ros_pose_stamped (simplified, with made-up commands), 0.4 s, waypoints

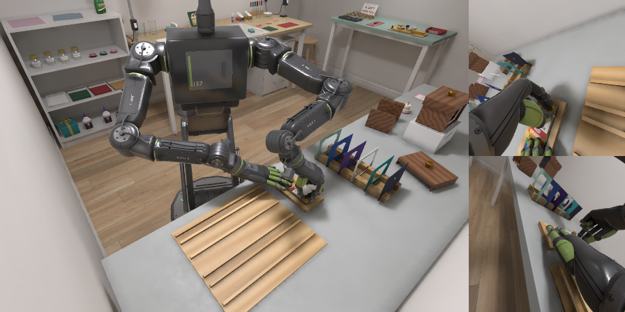R 406 136 -21, 4 23 -97, 13 96 24, 30, tips 56 104 75, 27 144 97, 4 153 102, -17 145 98, -39 122 87. L 516 251 37, -1 0 -100, -25 -97 0, 9, tips 15 -33 125, 24 -58 126, 6 -58 125, -10 -41 66, -22 -40 59. Base. Camera 1058 -84 683, -76 14 -63, 18 98 1
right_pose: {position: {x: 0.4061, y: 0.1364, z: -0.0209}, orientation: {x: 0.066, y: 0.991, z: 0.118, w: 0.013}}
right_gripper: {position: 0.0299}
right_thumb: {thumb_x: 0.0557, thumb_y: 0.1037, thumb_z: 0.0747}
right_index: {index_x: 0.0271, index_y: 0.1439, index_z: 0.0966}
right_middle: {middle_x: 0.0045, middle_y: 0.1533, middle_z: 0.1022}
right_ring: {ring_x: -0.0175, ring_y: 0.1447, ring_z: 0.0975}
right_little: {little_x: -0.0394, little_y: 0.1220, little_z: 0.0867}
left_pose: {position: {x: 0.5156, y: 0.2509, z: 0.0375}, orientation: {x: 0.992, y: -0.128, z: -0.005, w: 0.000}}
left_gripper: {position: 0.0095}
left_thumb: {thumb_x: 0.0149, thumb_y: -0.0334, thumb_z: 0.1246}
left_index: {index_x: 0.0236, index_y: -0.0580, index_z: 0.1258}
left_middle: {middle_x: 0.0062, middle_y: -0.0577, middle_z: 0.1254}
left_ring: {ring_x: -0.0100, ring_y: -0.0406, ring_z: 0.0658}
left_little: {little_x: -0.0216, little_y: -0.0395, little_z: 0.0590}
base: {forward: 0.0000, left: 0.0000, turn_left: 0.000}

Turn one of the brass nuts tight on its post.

right_pose: {position: {x: 0.4057, y: 0.1339, z: -0.0264}, orientation: {x: 0.067, y: 0.992, z: 0.102, w: 0.009}}
right_gripper: {position: 0.0153}
right_thumb: {thumb_x: 0.0558, thumb_y: 0.1041, thumb_z: 0.0750}
right_index: {index_x: 0.0272, index_y: 0.1437, index_z: 0.0967}
right_middle: {middle_x: 0.0044, middle_y: 0.1442, middle_z: 0.1114}
right_ring: {ring_x: -0.0169, ring_y: 0.1436, ring_z: 0.0989}
right_little: {little_x: -0.0394, little_y: 0.1223, little_z: 0.0860}
left_pose: {position: {x: 0.5163, y: 0.2507, z: 0.0368}, orientation: {x: 0.986, y: -0.167, z: -0.006, w: 0.000}}
left_gripper: {position: 0.0000}
left_thumb: {thumb_x: 0.0169, thumb_y: -0.0571, thumb_z: 0.1164}
left_index: {index_x: 0.0219, index_y: -0.0465, index_z: 0.1216}
left_middle: {middle_x: 0.0061, middle_y: -0.0504, middle_z: 0.1209}
left_ring: {ring_x: -0.0099, ring_y: -0.0405, ring_z: 0.0607}
left_little: {little_x: -0.0204, little_y: -0.0395, little_z: 0.0556}
